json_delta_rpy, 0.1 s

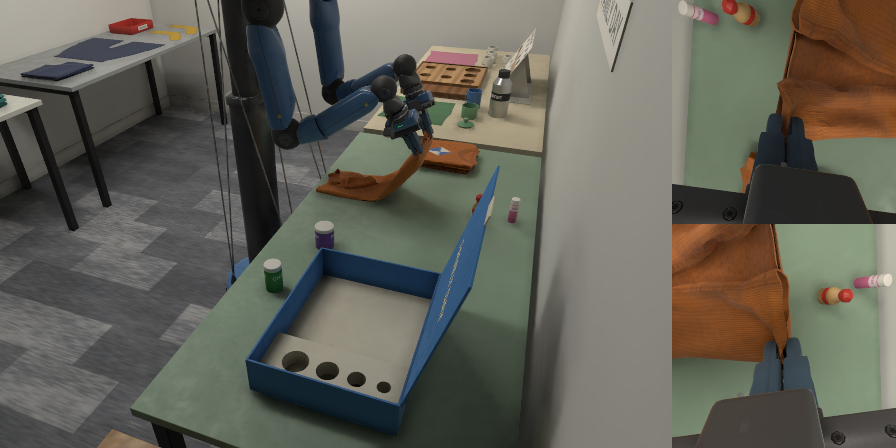R 498 -73 212, 46 21 -86, 88 2 47, 6. L 499 74 212, 46 -21 -86, -88 -2 -47, 6. Base. Camera 776 -1492 881, -30 78 -55, 93 36 -1

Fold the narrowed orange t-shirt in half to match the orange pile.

{"right": {"position": {"x": 15.9, "y": -0.2, "z": 1.9}, "grip": 0.08}, "left": {"position": {"x": 16.0, "y": -0.2, "z": 0.8}, "grip": 0.08}}
